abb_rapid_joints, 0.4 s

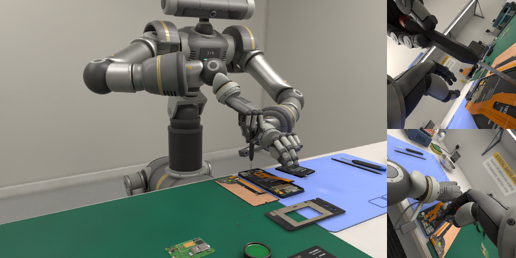R joints 91 52 -73 115 45 -61 41, 670 -138 100, 14 -2 -99, 90 42 12, 1, tips 11 33 104, 21 46 105, 5 48 105, -8 36 47, -19 35 43. L joints 79 11 -82 76 -42 -46 83, 780 -107 56, 82 -10 -57, -48 43 -77, 19, tips 13 -24 104, 20 -55 105, 6 -55 105, -8 -34 56, -18 -32 50. Torso joints 164. Camera 1250 -619 298, -86 46 -23, 48 88 0
T_ROB_R: MoveAbsJ [90.8,51.9,-72.9,114.9,44.7,-61.4,40.8], vmax, fine, tool0;
T_ROB_R: g_MoveTo 1.2;
T_ROB_R: Set_thumb [11.1,32.9,103.8];
T_ROB_R: Set_index [21.1,45.7,105.5];
T_ROB_R: Set_middle [4.8,47.8,105.4];
T_ROB_R: Set_ring [-8.3,36.4,47.1];
T_ROB_R: Set_little [-18.7,35.2,42.9];
T_ROB_L: MoveAbsJ [78.7,10.7,-81.5,76.5,-42.5,-46.3,82.8], vmax, fine, tool0;
T_ROB_L: g_MoveTo 18.7;
T_ROB_L: Set_thumb [12.8,-23.6,104.4];
T_ROB_L: Set_index [19.8,-55.3,105.2];
T_ROB_L: Set_middle [5.8,-54.6,105.4];
T_ROB_L: Set_ring [-8.4,-33.7,55.6];
T_ROB_L: Set_little [-18.4,-32.5,50.5];
Set_torso [163.8];

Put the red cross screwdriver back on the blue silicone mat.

T_ROB_R: MoveAbsJ [89.3,49.6,-72.2,116.1,38.1,-68.7,51.4], vmax, fine, tool0;
T_ROB_R: g_MoveTo 0.2;
T_ROB_R: Set_thumb [17.1,43.0,100.8];
T_ROB_R: Set_index [18.4,39.5,103.7];
T_ROB_R: Set_middle [4.7,40.0,102.3];
T_ROB_R: Set_ring [-8.3,36.5,46.9];
T_ROB_R: Set_little [-18.4,35.2,42.9];
T_ROB_L: MoveAbsJ [78.8,10.6,-81.5,76.4,-42.4,-46.3,82.7], vmax, fine, tool0;
T_ROB_L: g_MoveTo 18.9;
T_ROB_L: Set_thumb [13.1,-22.8,104.4];
T_ROB_L: Set_index [20.5,-55.2,105.0];
T_ROB_L: Set_middle [5.8,-54.7,105.4];
T_ROB_L: Set_ring [-8.4,-33.8,55.1];
T_ROB_L: Set_little [-18.2,-32.4,50.5];
